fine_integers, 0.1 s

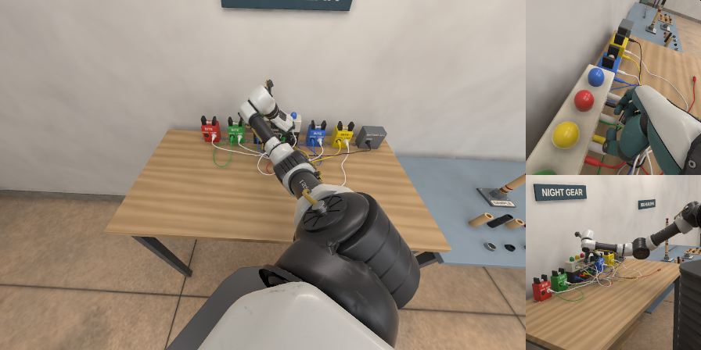R 424 -681 115, 29 -25 -92, -84 -53 -12, 13, tips 16 27 107, 17 67 108, 6 44 69, -10 40 59, -22 40 54. Base. Head -51 49. Camera 51 -68 627, 40 -51 -76, -78 -62 1
42392,-68058,11464,26172,-14805,5910,1340,1610,2697,10702,1723,6711,10755,629,4364,6924,-970,4046,5943,-2170,3993,5356,0,0,0,-8975,8487

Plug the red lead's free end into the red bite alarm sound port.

42037,-64394,13178,27697,-12295,6105,1180,1664,2813,10680,1723,6511,10756,630,4416,7241,-979,4070,6227,-2070,3893,5856,-5,-4,1,-8973,8488
